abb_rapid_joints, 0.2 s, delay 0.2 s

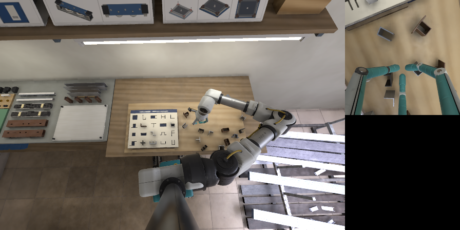R joints 67 68 -88 121 -108 78 -69, 354 -248 924, 0 0 -100, 55 -83 0, 15, tips 0 -14 200, 12 7 200, -12 7 200. Torso joints 476. Base. Camera 32 -17 1975, 36 -5 -93, -14 -99 0
MoveAbsJ [67.3,68.1,-88.0,121.3,-107.7,78.1,-68.7], vmax, fine, tool0;
g_MoveTo 15.1;
Set_thumb [0.0,-14.1,199.5];
Set_index [11.9,6.7,199.7];
Set_middle [-12.3,7.0,199.5];
Set_torso [475.9];
Set_base [0.0,0.0,0.0];

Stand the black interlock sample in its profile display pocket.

MoveAbsJ [64.3,86.6,-87.3,118.4,-103.2,70.7,-87.5], vmax, fine, tool0;
g_MoveTo 15.0;
Set_thumb [0.0,-14.4,199.5];
Set_index [11.8,7.0,199.3];
Set_middle [-12.5,6.8,199.3];
Set_base [0.0,-0.2,0.0];
